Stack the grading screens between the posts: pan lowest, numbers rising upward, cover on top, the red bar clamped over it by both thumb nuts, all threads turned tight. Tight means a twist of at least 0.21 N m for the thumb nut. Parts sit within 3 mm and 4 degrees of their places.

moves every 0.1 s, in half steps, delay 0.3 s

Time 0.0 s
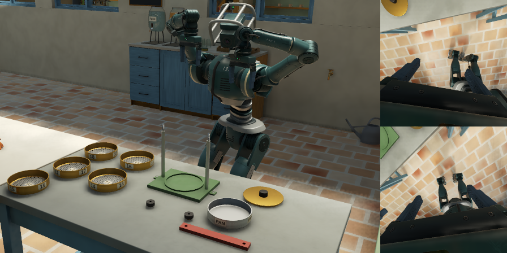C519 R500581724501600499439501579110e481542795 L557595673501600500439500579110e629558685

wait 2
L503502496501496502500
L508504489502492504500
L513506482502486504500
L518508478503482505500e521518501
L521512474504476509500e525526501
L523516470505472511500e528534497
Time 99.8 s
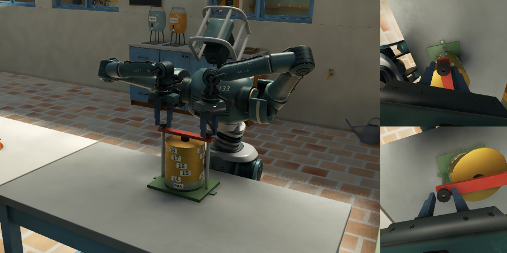C519 R477624614500600500592500461041e418580659 L520624592501600500426501433041e593551585

R500500500
R500500500500496500500
R500500500500500500460 L500500500500500500460
hold
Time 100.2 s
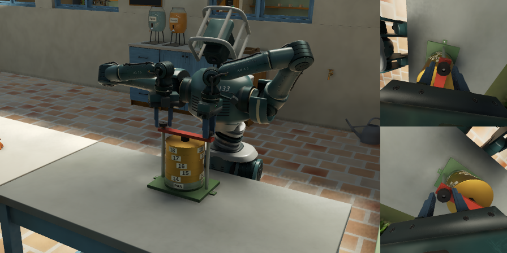C519 R477624614500600500595500531041e417584657 L520624592501600500451500413041e593548587

hold
hold
R499500498500510500500
R500500500500548500500
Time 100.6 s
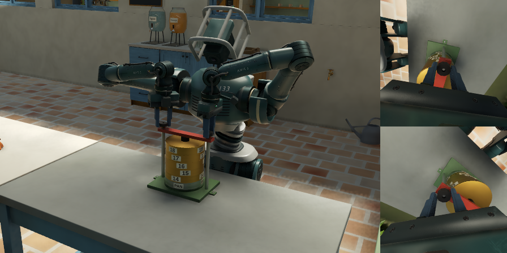C519 R477624614500600500594500533032e417584657 L520624592501600500451501413031e593548587

R500500500500590500500e502478508 L500500500500508500500
R500500500500612500500 L500500500500548500500
R500500500500616500500 L500500500498590501500e505526477
R500500500500616500500 L500500500498610501500
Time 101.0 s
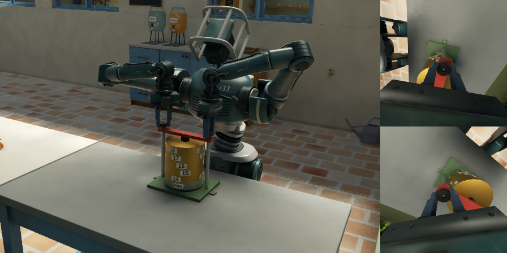C519 R477624614500600500598500520031e418583658 L520624592501600500451500413030e593548587

R500500500497616499500e502474512 L500500500498614501500e505532472
R500500500497616499500 L500500500499616503500
R500500500497616499500e505472513 L499500498499616503500e503532476
R500500500498616501500 L499500498499616503500
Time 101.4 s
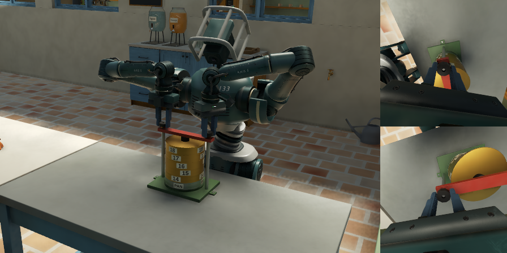C519 R477624614500600500581500442031e418578659 L520624592501600500413501450030e593553583

R500500500497616499500e508472514 L499500498498616501500
R500500500497616499500 L499500498499616503500e499530482
R500500500497616499500 L497500499499616503500
R500500500498616501500 L497500499499616503500
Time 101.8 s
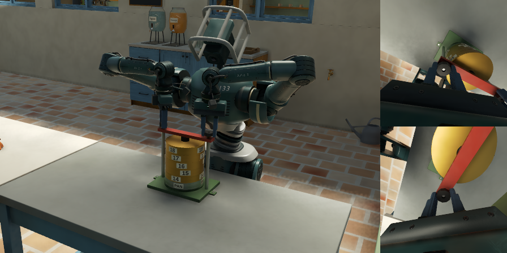C519 R477624614500600500511500401031e419573662 L520624592501600500405501531030e594560577

R500500500498616501500e511470512 L497500499499616503500e499526485
R500500500498616501500 L497500499499616503500
R500500500498616501500e515466515 L497500499499618503500
R500500500498616501500 L497500499499616503500
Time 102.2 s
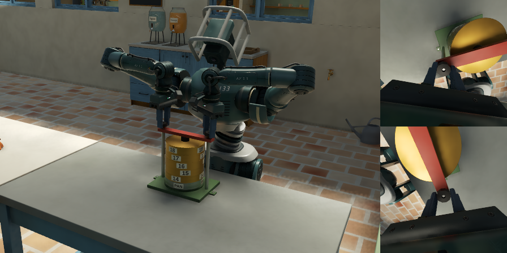C519 R477624614500600501434500425031e421568664 L520624592501600500459500591030e593567573

R500500500498616501500 L498500501499616503500e497522490
R500500500498616501500e521464514 L498500501501616502500
R500500500498616501500 L498500501501616502500
R500500500498616501500 L498500501499616503500
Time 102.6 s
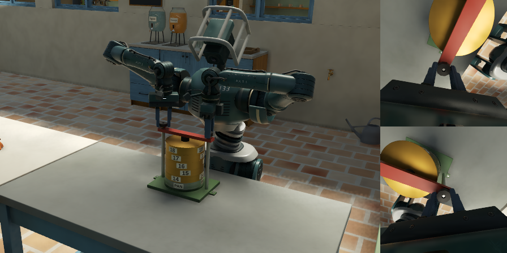C519 R477624614501600501400500509031e425560667 L520624591501600500550500587030e592573570

R500500500498618501500e528464514 L498500501499618503500e493524492
R500500500498618501500 L498500501499618503500
R500500500498616501500 L498500501499616503500
R500500500498616501500e537462514 L498500501499616503500e493522492
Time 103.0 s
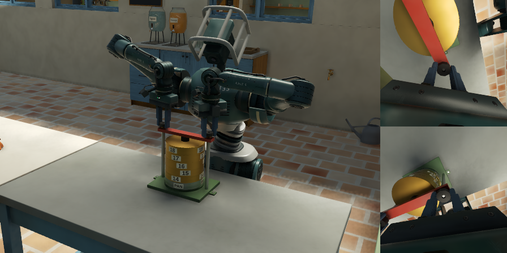C519 R477624614501600500432500573031e428555669 L520624591501600501595499531030e591577568

R500500500498608501500 L498500501499616503500
R500500500498570501500 L500500500499616503500
L500500500501608502500e499520494
L500500500501570502500
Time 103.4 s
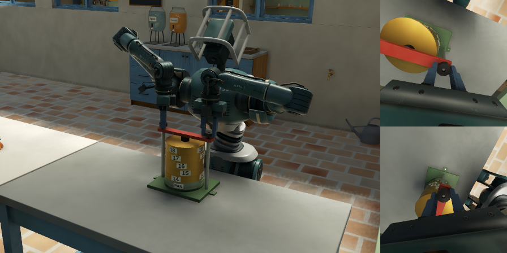C519 R477624614500600500510500600031e434547672 L520624591501600500587499450030e590582566

L500500500501528502500
hold
hold
R500500500498500501510 L500500500501500502511
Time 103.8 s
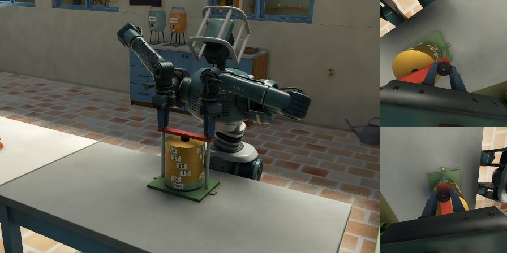C519 R477624614500600500539500592031e437544673 L520624592501600500532500405030e588586565

hold
hold
hold
L500500500500492500500
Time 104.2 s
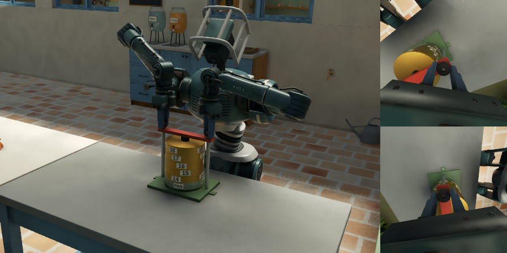C519 R477624614500600500539500592040e437544673 L520624591500600500531500405041e589586565

L500500500500454500500
R500500500500492500500 L500500500502410499500e506482506
R500500500503454501500 L500500500502388499500
R500500500503412501500e473526488 L500500500501384497500
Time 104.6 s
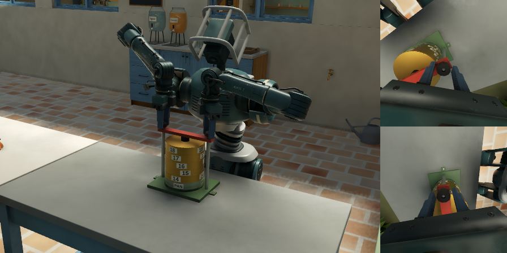C519 R477624614500600499539501592041e437544673 L520624591500600500543500410041e589585565

R500500500502390499500 L500500500499384498500
R500500500500384500500e468534488 L500500500500384500500e508474510
R500500500500384500500 L500500500500384500500
R500500500502384499500e474532487 L500500500502384499500e506474511
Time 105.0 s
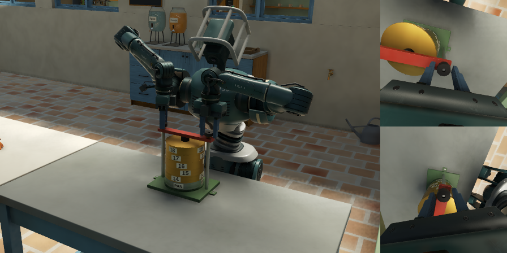C519 R477624614500600500488500599041e432549671 L520624591501600500595499470041e590581567

R500502500503384501500 L500500500502384499500
R499500498501384502500 L500500500502384499500
R500500500500384500500e480532488 L501500502502384499500e504474511
R500500500502384499500 L500498500502384499500
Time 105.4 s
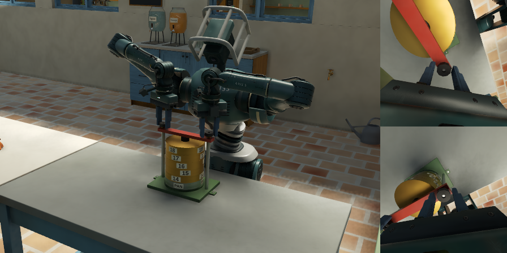C519 R477624614500600500425500566041e428555669 L520624591500600500591500541041e591577568

R500500500503384501500e487528489 L500498500499384498500e503470514
R500502500501384502500 L500500500502384499500
R500500500500384500500 L500500500502384499500e504472516
R500500500502384499500e487528489 L500500500502384499500
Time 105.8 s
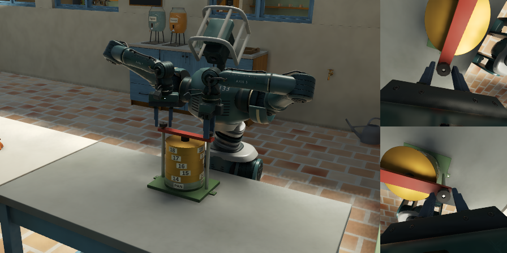C519 R477624614500600500401500488041e424561667 L520624592500600501530499595041e593572570

R500500500503384501500 L500500500499384498500
R500500500501384502500e492524489 L500500500500384500500
R500502500500384500500 L500500500502384499500
R500500500500384500500e492526490 L500500500502384499500e501468522
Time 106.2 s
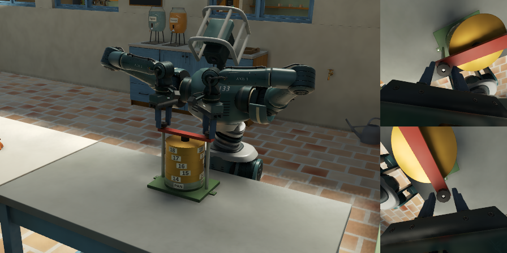C519 R477624614500600500442500418041e421568664 L520624592500600500450500586041e593566573

R500500500501384502500 L498500501502384499500
R500500500501384502500e495522491 L498498501500384500500
R500502500503384501500 L500500500500384500500e498466526
R500500500502384499500 L500500500500384500500
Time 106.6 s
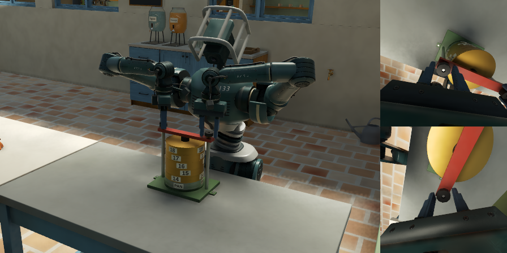C519 R477624614500600500522500403041e419573662 L520624591501600500402501520041e594560577

R500500500502384499500 L500500500502384499500e498464529
R500500500500384500500 L500500500502392499500
R500500500500384500500e498520492 L500498500500432500500
R500502500501390502500 L500500500500474500500
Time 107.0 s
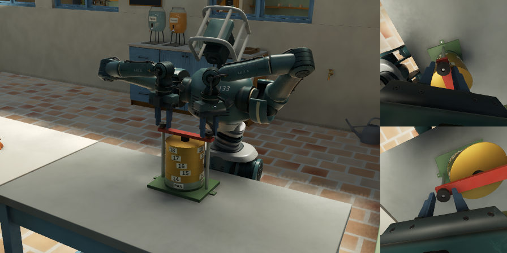C519 R477624614500600500587500451041e418578659 L520624592500600500420500440041e593553582

R500502500500430500500
R500500500500472500500
hold
R500500500500500500460 L501498502500500500460
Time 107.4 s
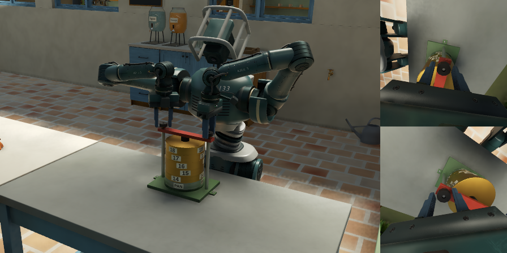C519 R477625614500600500596500528041e417583657 L520624592501600500450501413041e592549586

R500500500500502500500
L500500500
hold
hold
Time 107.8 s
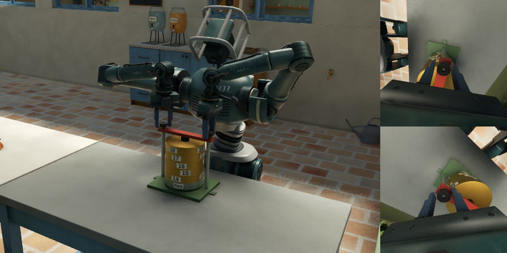C519 R477625614500600500594500533036e417584657 L520624592501600500450501413041e592549586

hold
R499500498500508500500
R499500498500546500500
R499500498500588500500e502478508 L500500500500508500500
